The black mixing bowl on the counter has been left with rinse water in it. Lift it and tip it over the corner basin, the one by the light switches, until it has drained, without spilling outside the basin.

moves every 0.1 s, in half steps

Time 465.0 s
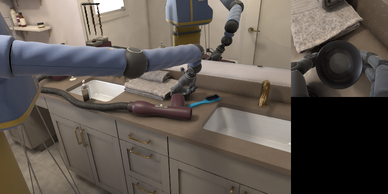C527 R543667582480582554593500536103t500436676i515561678m485561678e480572464

hold
R495498502
hold
hold
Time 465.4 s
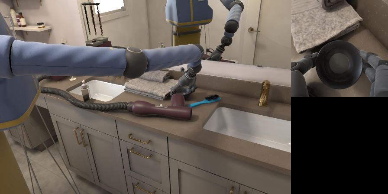C527 R543667582480582554593500536103t500436676i515561678m485561678e480572464

hold
Rt500508500i500493500m500493500
Rt500501500i500500501m500500501
Rt500498500i500501500m500501500
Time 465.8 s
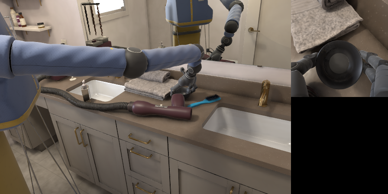C527 R543667582480582554593500536105t500435676i515562678m485562678e480572464

Rt500497500i500503500m500503500
Rt500496500i500503500m500503500
Rt500492500i500508500m500508500
Rt500491500i500510500m500510500
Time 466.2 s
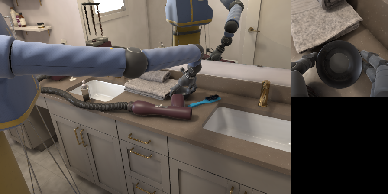C527 R543667582480582554593500536117t500429676i515568678m485567678e480572464

Rt500495500i500507500
Rm500504500
Rm500501500
hold
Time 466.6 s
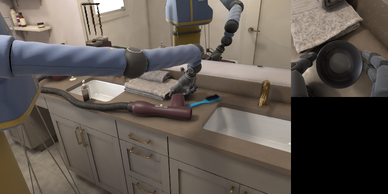C527 R543667582480582554593500536125t500426676i515573678m485573678e480572464

hold
R495494497t500493500i500508500m500507500
R497484494t500490501i500512500m500512500
R500474488i500512500m500511500
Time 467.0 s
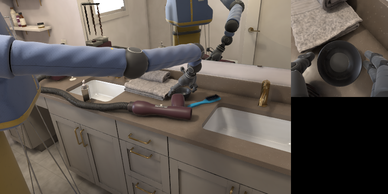C527 R544665582480582554593500535142t500418677i515582678m485582678e480572463

R501466485t500495501
R503454479t500496500i500502500
R505440475e514466478
R507426470
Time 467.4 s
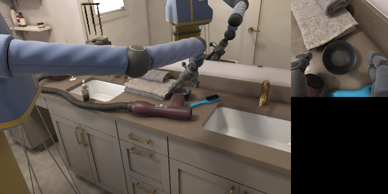C527 R545655577480582554594500535150t500413677i515586678m485585678e483568455

R508414468
R508414468
R506420472
R504438480
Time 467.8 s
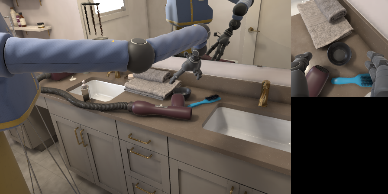C527 R547638570480582554594499535151t500412677i515586678m485585678e487560446

R502458488
R498478495
R496490500
hold
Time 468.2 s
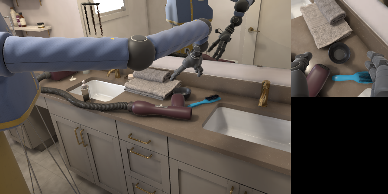C527 R548634569480582554594500535151t500412677i515586678m485585678e488557445

hold
hold
hold
R497498501
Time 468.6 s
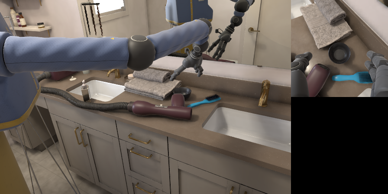C527 R548634569480582554593500535151t500412677i515586678m485585678e488557445

hold
hold
hold
hold
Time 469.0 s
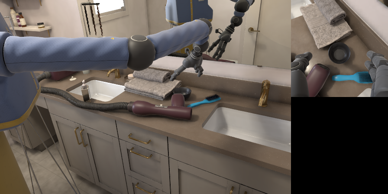C527 R548634569480582554593500536151t500412677i515586678m485585678e488557445

hold
hold
hold
hold
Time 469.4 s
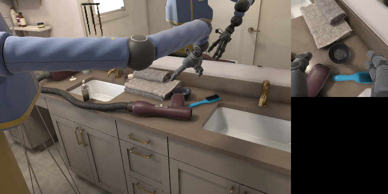C527 R548634569480582554593500536151t500412677i515586678m485585678e488557445

done
